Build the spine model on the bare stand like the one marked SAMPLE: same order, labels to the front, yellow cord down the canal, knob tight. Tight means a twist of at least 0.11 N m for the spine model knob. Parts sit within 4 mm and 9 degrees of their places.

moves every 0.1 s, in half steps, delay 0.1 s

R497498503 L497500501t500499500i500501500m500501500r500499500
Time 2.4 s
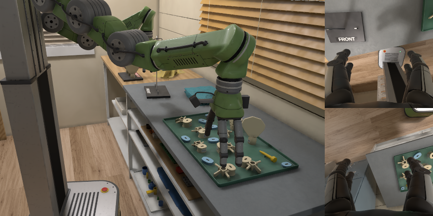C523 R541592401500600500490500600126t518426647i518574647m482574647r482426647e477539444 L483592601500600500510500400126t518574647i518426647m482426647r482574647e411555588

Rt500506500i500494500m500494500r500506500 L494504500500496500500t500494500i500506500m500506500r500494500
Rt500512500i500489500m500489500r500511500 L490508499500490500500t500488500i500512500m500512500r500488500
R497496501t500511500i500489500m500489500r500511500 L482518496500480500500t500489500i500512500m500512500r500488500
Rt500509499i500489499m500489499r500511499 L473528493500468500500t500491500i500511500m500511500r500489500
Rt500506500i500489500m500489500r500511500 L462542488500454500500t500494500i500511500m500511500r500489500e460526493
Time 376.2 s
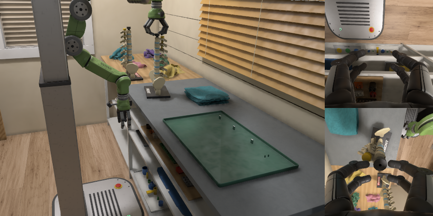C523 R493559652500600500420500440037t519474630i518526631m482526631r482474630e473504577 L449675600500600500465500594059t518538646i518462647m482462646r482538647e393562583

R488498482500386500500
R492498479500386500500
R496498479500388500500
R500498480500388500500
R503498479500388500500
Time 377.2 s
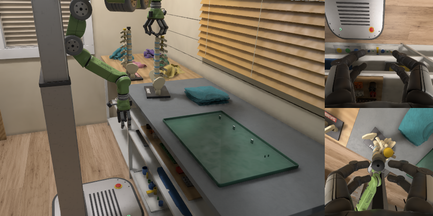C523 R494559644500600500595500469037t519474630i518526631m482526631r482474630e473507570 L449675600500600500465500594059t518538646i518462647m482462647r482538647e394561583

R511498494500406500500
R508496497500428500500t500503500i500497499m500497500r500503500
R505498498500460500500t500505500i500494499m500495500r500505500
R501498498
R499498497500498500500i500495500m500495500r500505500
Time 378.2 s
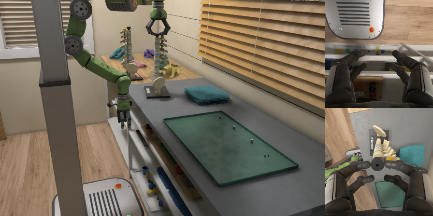C523 R496559644500600499597500522023t518478630i518517629m482514628r482486628e475503570 L449675600500600500465500594059t518538646i518462647m482462647r482538647e394561583

R497498497t500514493m500483490
Rt500517492i500477487m500488495r500512495
Rt500516493i500479489m500491498r500509498
Rt500513495i500481491m500494499r500506500
Rt501510496i500485493m500497500r500502500
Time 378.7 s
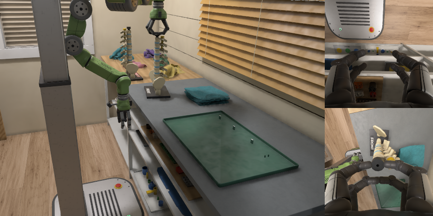C523 R496559644500600499598500522022t518480630i518518630m482506625r482494625e475503570 L449675600500600500465500594059t518538646i518462647m482462646r482538647e394561583

R498500495501504498500t501507497i500488495m500501501r500499501
R495500496500528500500t501506498i500491497m500503502r500496502
R491500496500556500500t500504498i500493497m500504502r500496502
R486500498500582500500i500494498m500504502r500496502
R483500499500602500500t500503498i500495498m500504501r500496502
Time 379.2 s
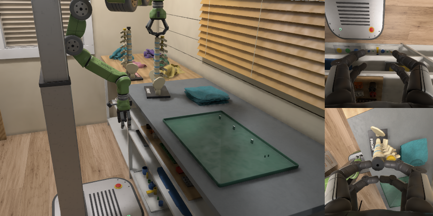C523 R495558644500600500600500495022t519479631i518518631m482509628r482491627e474506570 L449675600500600500465500594059t518538646i518462647m482462647r482538647e394561583

R483500504500612500500t500503499i500496499m500504501r500496502
R483500508500612500500t500502499m500504501r500496501
R486500511500610500500i500497499r500497501
R488500512500612500500t500501500m500502501
R490500513500612500500t500502499i500496498m500500501r500500501
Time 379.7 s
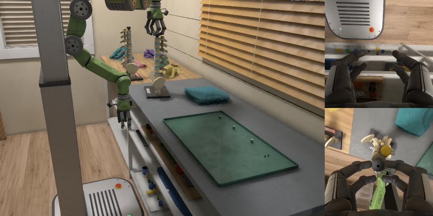C523 R491559646500600500549500413022t519480630i518518631m482514629r482486629e472508573 L449675600500600500465500594059t518538646i518462647m482462647r482538647e394561583

R494498515500612500500t500503499i500492497m500497499r500503499
R498498514500612500500t500504498i500491496m500495497r500505497
R502498516500612500500i500490496
R504498515501612498500t500503499i500492497m500498499r500502499
R509496515501612498500m500500501r500500501
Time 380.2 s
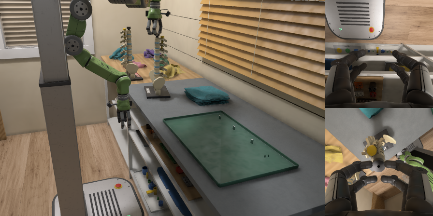C523 R491559650499600499450499413021t519481630i518518630m482510627r482490627e473505576 L449675600500600500465500594059t518538646i518462647m482462646r482538647e394561583

R512496512503610499500i500493497m500502501r500499501
R514496508503610499500t500501500i500494498m500502501r500498501
R517498505500612500500i500495498m500503501r500497501
R518498504500612500500
R518498499501612498500t500501500i501496499m500503501r500497501
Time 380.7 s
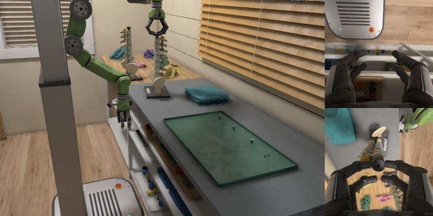C523 R494559652500600500400500498022t519480630i518519631m482513629r482488629e475499578 L449675600500600500465500594059t518538646i518462647m482462647r482538647e394561583

R518498493501612498500m500502501r500498501
R518496488500612500500m500501501r500499501
R515498487502612501500t500503498i501493497m500498499r500502499
R512498483501612498500t500504498i501491496m500496498r500504498
R509498480501612498500
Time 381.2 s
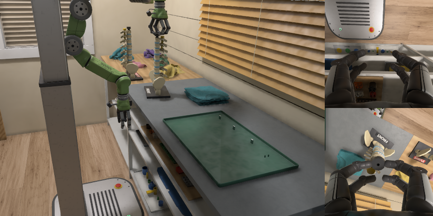C523 R498559650500600500455500589022t519480631i518518631m482513629r482487629e477504576 L449675600500600500465500594059t518538646i518462647m482462646r482538647e394561583

R505498478500612500500
R501498478500612500500i501493497
R496498479500612500500i501494498m500501501r500499501
R494498480500610500500t500503499i501495498
R492498483500594500500i501496498m500502501r500497501
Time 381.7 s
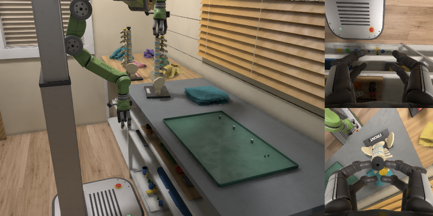C523 R499559646500600500545500590022t519480631i518517631m482511628r482489628e476512573 L449675600500600500465500594059t518538646i518462647m482462646r482538647e394561583

R492498488500572500500t500502499i501496498m500503501r500497501
R494498493500540500500i501497498m500503501
R498498495500514500500t500502499i501497499r500498501
Ri501496498
Rt500503499i501495498m500499500r500501500
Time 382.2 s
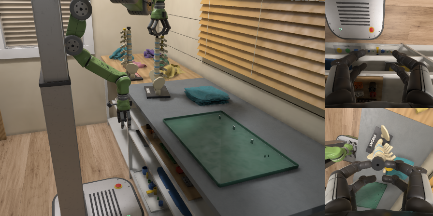C523 R498559645500600500579500562022t519479631i518518631m482514629r482486630e476514573 L449675600500600500465500594059t518538646i518462647m482462647r482538647e394561583

R499498497i501495498
Ri501495498
Ri501495498
hold
Rt500502499i501496499
Rt500501500i500499500
R499498497500498500500t500499500i500501500m500501500r500499500
R499498497500496500500t500499500i500501500m500502500r500498500
R499498497500492500500t500498500i500502500m500503500r500497500
R503498499500472500500t500497500i500503500m500503500r500497500
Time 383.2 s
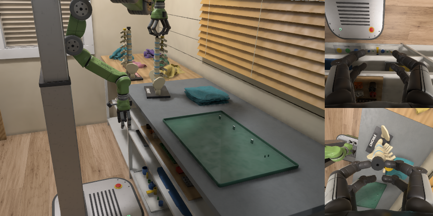C523 R498559645500600500577500564025t519478631i518519631m482514629r482486629e476513573 L449675600500600500465500594059t518538646i518462647m482462647r482538647e394561583

R504498502500448500500t500495499i500506499m500508500r500492500
R504498506500422500500i500506500m500509501r500490501
R506498511500400500500t500498500i500505500m500508501
R503498512502390501500m500505501
R501498513502388501500t500501500
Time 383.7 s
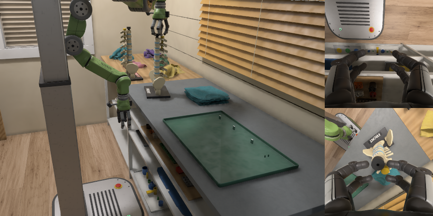C523 R499559647500600499523501597036t519473631i518525631m482524630r482476630e477508575 L449675600500600500465500594059t518538646i518462647m482462646r482538647e394561583

R496498514500388500500
R493498512500388500500
R489498510502388501500
R487498510502388501500
R484496506501388498500
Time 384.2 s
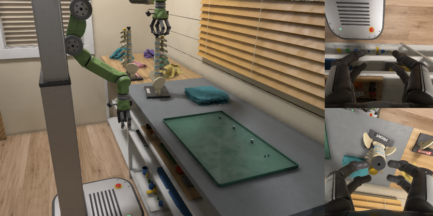C523 R498559652500600500428500569036t519474630i518526631m482525630r482475630e476500577 L449675600500600500465500594059t518538646i518462647m482462647r482538647e394561583

R481498503501388498500
R481498498500386500500e493504501
R482498496500386500500e494510499
R484498493500388500500e493518495
R482498490500388500500e492520492
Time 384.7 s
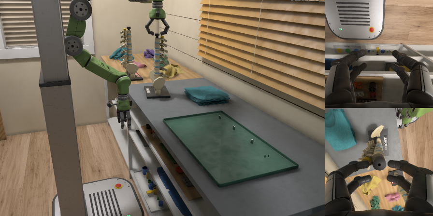C523 R494559653500600500404500473036t519474630i518526631m482525630r482475630e474502578 L449675600500600500465500594059t518538646i518462647m482462646r482538647e393562583

R485500485500388500500e492526494
R486498483500388500500
R488498482500388500500
R493498482500386500500
R496498479500388500500
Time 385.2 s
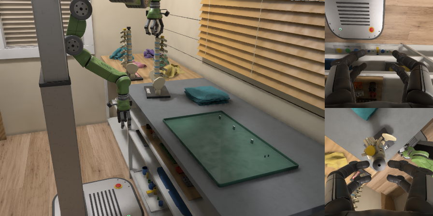C523 R491559650500600500473500404036t519474630i518526631m482525630r482475630e472508575 L449675600500600500465500594059t518538646i518462647m482462646r482538647e394561583

R501500478500388500500
R503500479500386500500
R506498481498386499500
R510498482498388499500
R513498486500388500500
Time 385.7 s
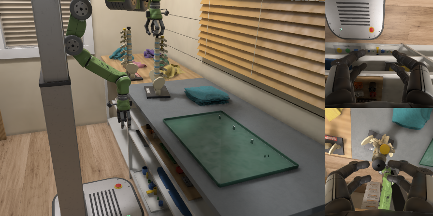C523 R492559645500600500577500436036t519474630i518526631m482525630r482475630e473509571 L449675600500600500465500594059t518538646i518462647m482462647r482538647e394561583

R516498489500388500500
R515498491500390500500
R512498497500406500500
R510498498500428500500t500504500i500497500m500497500r500502500
R505498498500458500500t500506500i500495500m500495500r500505500
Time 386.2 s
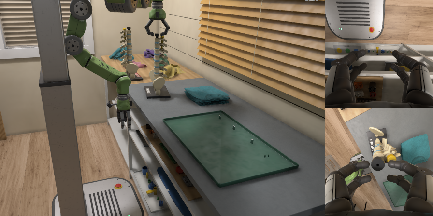C523 R495559644500600500599500514036t519474630i518526631m482525630r482475630e474505570 L449675600500600500465500594059t518538646i518462647m482462646r482538647e394561583

Ri500495500
Rt500503500i500495500m500495500r500505500
Rt500497500i500495500m500495500r500505500
Rt500498500i500499500m500499500r500501500
Rt500504497i500491495m500492496r500508496
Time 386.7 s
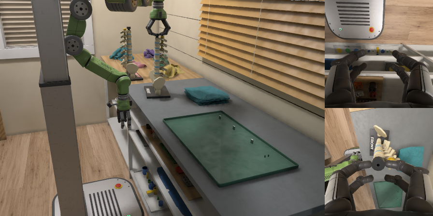C523 R496559644500600500597500526026t519478631i518520631m482518630r482481630e474505570 L449675600500600500465500594059t518538646i518462647m482462647r482538647e394561583

Rt500512494i500482489m500484490r500516490
Rt500517490i500475483m500476484r500524484
R497496497m500482488r500518488
Rt500519491i500474485m500487495r500513495
Rt499517492i500476487m500490497r500510497
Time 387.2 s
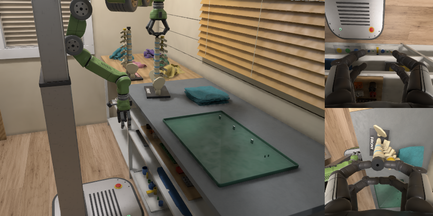C523 R496559644500600499597500526022t519480629i518518630m482506623r482494623e474505570 L449675600500600500465500594059t518538646i518462647m482462646r482538647e394561583

Rt499515494i500478489m500492498r500508498
Rt499512494i500482490m500496498r500504498
R497500497500504500500t500508495i500486493m500500499r500500501
R495500496500528500500t500506497i500489495m500502501r500497502
R491500496500556500500t500504498i500492497m500504502r500495503
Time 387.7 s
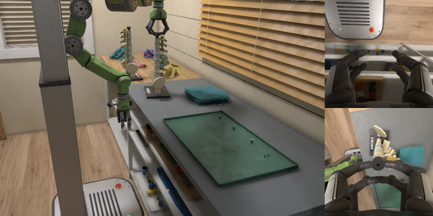C523 R496559644500600500598500518021t518480631i518517631m482507626r482493626e474505570 L449675600500600500465500594059t518538646i518462647m482462647r482538647e394561583

R486500498500584500500t500504498i500494497m500505502r500495502
R482498501500604500500t501503499i500495498m500505503r500495502
R481498503500612500500i500496498m500504502r500496501
R483500508500614500500t500502499m500503501r500496501
R486500511500614500500i500497499m500503501r500497501
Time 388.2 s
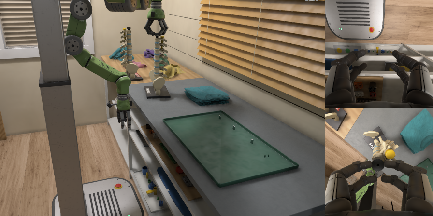C523 R492559644500600500581500441022t519480631i518518631m482513629r482487629e473509571 L449675600500600500465500594059t518538646i518462647m482462646r482538647e394561583

R488498512500614500500t500501499
R493498512500612500500i500496499
R494498513500614500500t500503499i500493497m500498499r500502499
R498498514500614500500t500504498i500491496m500495498r500505498
R502498516500614500500t500505498i500490495m500494497
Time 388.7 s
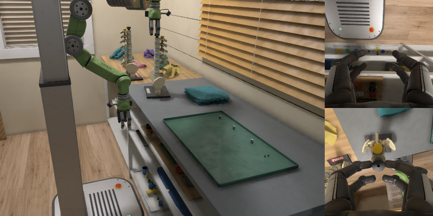C523 R491559648499600500489500401022t518480630i518518631m482514629r482486629e473508575 L449675600500600500465500594059t518538646i518462647m482462646r482538647e394561583

R507498514501614498500i500490496m500496498
R510498513501614498500t500503499i500491497m500499500r500501500
R513498510501614498500t500502499i500493497m500502501r500499500
R514498508500614500500i500494498m500503501r500497501
R515498505502612501500t500501500i500495499m500504502
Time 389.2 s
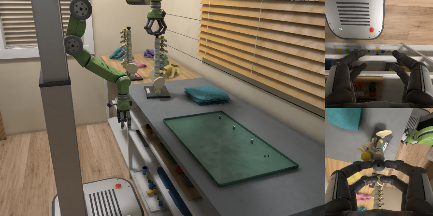C523 R493559652500600500408500460022t519481630i518518631m482510628r482489628e474501578 L449675600500600500465500594059t518538646i518462647m482462647r482538647e394561583

R520498500501614498500t500501500i500496499r500497502
R519498495501614498500t500501500m500503502r500497502
R517498492501614498500
R516498488500614500500i500497499
R515498485500614500500i500497498m500501500
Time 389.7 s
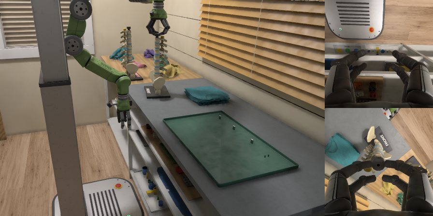C523 R497559652500600500419500559023t519480631i518518631m482514630r482485630e476502577 L449675600500600500465500594059t518538646i518462647m482462647r482538647e394561583

R512498483500614500500i500496498m500500499r500500499
R507498479500614500500t500503499i500494497m500498499r500502499
R503498477500614500500t500504498i500492497m500496498r500504498
R501498478501614498500t500506497i500490496m500495498r500505498
R496498479500614500500m500496498
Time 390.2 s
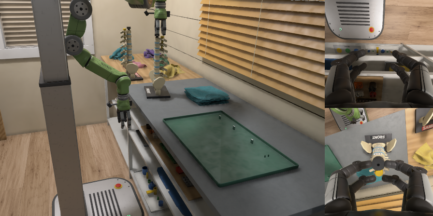C523 R499559648500600500510500599022t519480631i518518631m482513629r482487629e477510574 L449675600500600500465500594059t518538646i518462647m482462647r482538647e394561583

R491498481500610500500t500505497i500492496m500499499r500501499
R492498483500596500500t500504498i500494497m500501500r500499500
R490498487500574500500t500503499i500495498m500503502r500497502
R492498492500542500500t500502499i500496498m500504502r500497502
Ri500496498r500497501
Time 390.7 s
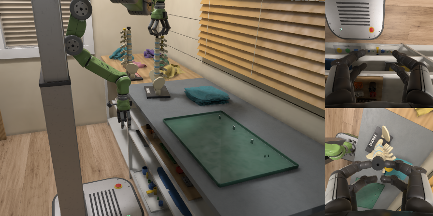C523 R497559645500600500582500557022t519480631i518518631m482512629r482487629e476515573 L449675600500600500465500594059t518538646i518462647m482462646r482538647e394561583

R500498496500502500500i500497499r500497501
Rm500502501
Rt500502499
Rt500503499i500495498m500499500r500501500
Rt500504499i500493497m500497499r500503499
Rt500505498i500492496m500496498r500504498
Rt500504498i500494497
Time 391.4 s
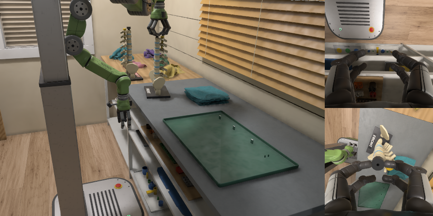C523 R497559645500600500582500557022t519480631i518518631m482513630r482486629e476514573 L449675600500600500465500594059t518538646i518462647m482462646r482538647e394561583

Rt500501499i500498499m500501500r500499500
R499498497500498500500t500499500i500501500m500503501r500497501
R499498497500496500500t500498500i500502500m500505501r500495501
R499498497500492500500t500498500i500502500r500496501
R503498499500472500500t500497500i500503500m500504501r500496501
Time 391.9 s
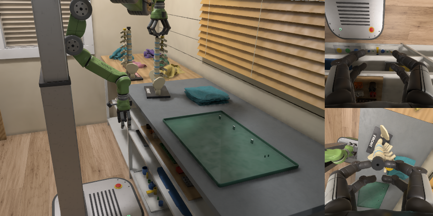C523 R497559645500600500581500559025t519478631i518519631m482515629r482485629e476514573 L449675600500600500465500594059t518538646i518462647m482462647r482538647e394561583

R504498502500448500500t500495500i500506500m500508501r500492501
R506498507500420500500i500506500m500509501r500491501
R506498511500398500500t500498500
R503498512502388501500
R501498513502386501500m500502500
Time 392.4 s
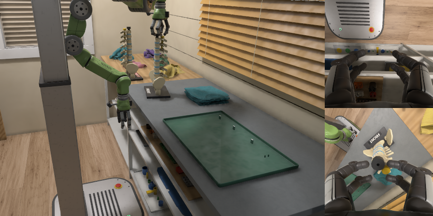C523 R499559647500600500518500598036t519473631i518526631m482525631r482475631e477509575 L449675600500600500465500594059t518538646i518462647m482462646r482538647e394561583

R498498514500386500500t500501500r500499500
R494498513500386500500i500500499
R489498510502386501500
R487498510502386501500
R486496507503386499500
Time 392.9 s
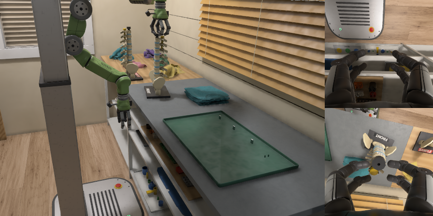C523 R498559652500600500423500564036t519474631i518526630m482526631r482474631e476500577 L449675600500600500465500594059t518538646i518462647m482462647r482538647e394561583

R483498504501386498500
R480500500500386500500e491502500
R479498497500386500500e492510499
R482500492500386500500e492520494
R482498490500386500500e492520492
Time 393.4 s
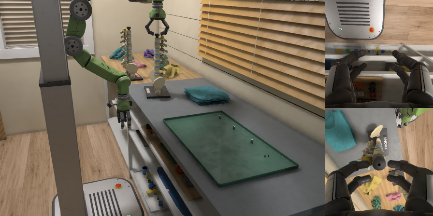C523 R494559653500600500403500475036t519474631i518526630m482526631r482474631e474502577 L449675600500600500465500594059t518538646i518462647m482462647r482538647e393562583

R485498485500386500500
R486498483500386500500
R488498482500384500500
R492498479500384500500
R496500479500386500500
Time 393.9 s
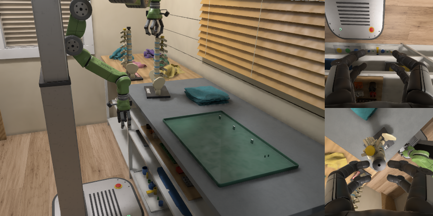C523 R490559650500600500474500404036t519474631i518526630m482526631r482474631e472508575 L449675600500600500465500594059t518538646i518462647m482462647r482538647e393562583

R501500478500386500500
R504498480500386500500
R508498482500386500500
R510500482498386499500e505496493
R513500486500384500500e504498495
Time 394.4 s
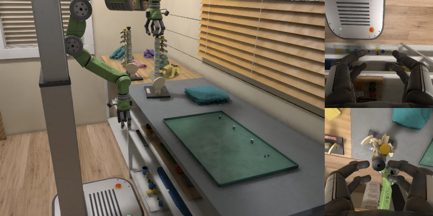C523 R492559645500600500570500429036t519474631i518526630m482526631r482474631e473509571 L449675600500600500465500594059t518538646i518462647m482462647r482538647e394562583

R515498491500386500500e506488496 Le504498500
R516498494500388500500
R513498495500404500500
R508498497500426500500t500503500i500498500m500497500r500503500
R503498497500458500500t500505500i500495500m500495500r500505500
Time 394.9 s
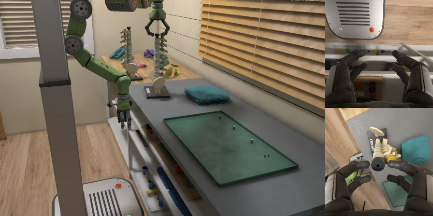C523 R496559644500600499597500522035t519475631i518525630m482525631r482474631e474505570 L449675600500600500465500594059t518538646i518462647m482462647r482538647e394561583

Rm500495500r500505500
Rt500503500i500495500m500495500r500505500
Rt500502500i500495500m500495500r500505500
Rt500498500i500498500m500498500r500502500
Rt500505496i500490495m500490495r500510495
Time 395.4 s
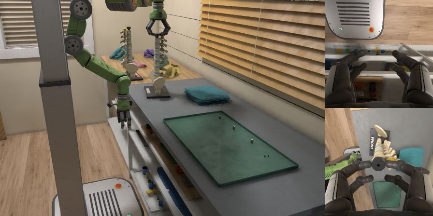C523 R496559644500600499596500529025t519479631i518520631m482519631r482481631e474505570 L449675600500600500465500594059t518538646i518462647m482462646r482538647e394561583

Rt500512492i500480488m500481488r500519488
Rt500518489i500473481m500475482r500525482
Rt500516491i500475484m500483489r500517489
Rt499518491i500474485m500488495r500512495
Rt499516493i500476487m500490497r500510497
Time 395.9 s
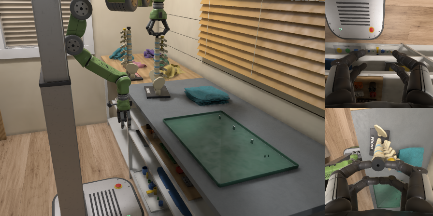C523 R496559644500600499596500528022t519480630i518518630m482506624r482494623e474505570 L449675600500600500465500594059t518538646i518462647m482462646r482538647e394561583

R497498497500504500500t499514494i500478489m500492497r500508498
R495498496500526500500t501511494i500482491m500496498r500504498
R491500496501556498500t501508496i500486494m500499500r500501500
R486500496501584498500t500506497i500489495m500502501r500497501
R483500499500604500500t500504498i500492497m500504502r500495503
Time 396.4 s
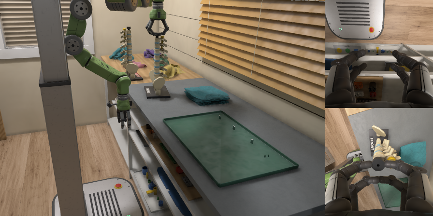C523 R495559644500600499600500501022t519480631i518518631m482506626r482494626e474507570 L449675600500600500465500594059t518538646i518462647m482462647r482538647e394561583

R483500504500612500500t500503498i500493497m500505502r500495502
R483498508500614500500t500503499i500495498m500505502r500495502
R485498509500614500500t500502499m500504502r500496502
R486498511500614500500i500496499m500503502r500497502
R490498513500614500500t500501500m500503501r500497501
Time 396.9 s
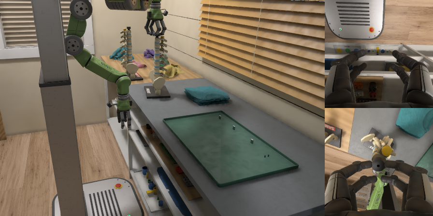C523 R491559646500600499552500415023t519480631i518519631m482512629r482487629e472509573 L449675600500600500465500594059t518538646i518462647m482462646r482538647e394561583

R494498515501612498500i500497499r500498501
R497498516501614498500
R502498516502614501500t500502499i500495498m500499500r500501500
R507498514502614501500t500503499i500492497m500497499r500503499
R510498513500614500500t500503498i500491496m500496498r500504498
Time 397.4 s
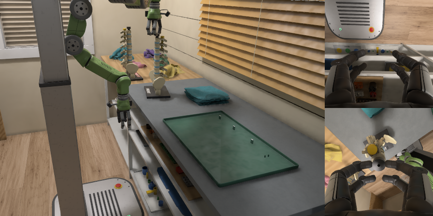C523 R491559651499600500443500417022t519481631i518519631m482514630r482486630e473506576 L449675600500600500465500594059t518538646i518462647m482462646r482538647e394561583

R511498509500614500500
R515498506501614498500t500502499i500492497
R516498503501614498500i500493497m500500501r500499500
R518496499500614500500i500494498m500501501
R519498497500614500500t500502499i500495498m500502501r500498501
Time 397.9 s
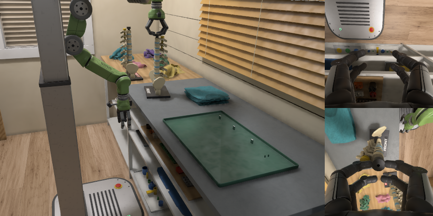C523 R494559652500600500400500497022t519480631i518518631m482511628r482488628e475500578 L449675600500600500465500594059t518538646i518462647m482462646r482538647e394561583

R518498493500614500500t500501500i500496498m500502501r500498501
R516498488501614498500m500503501r500498501
R514498484501614498500r500498501
R510498482500614500500i500497499
R506498481500614500500i500496498
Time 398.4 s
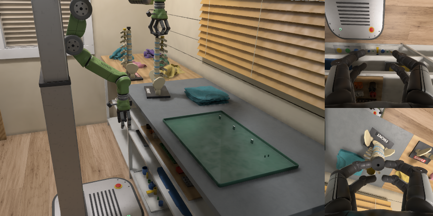C523 R498559651500600500447500585022t519480631i518518631m482514630r482486630e477504576 L449675600500600500465500594059t518538646i518462647m482462647r482538647e394561583

R503498479500614500500t500503498i500495497m500498499r500502499
R499500478500614500500t500504498i500494497m500497499r500503499
R494498478500614500500t500505498i500493497m500496498r500504498
R491498481500610500500
R489498484500594500500
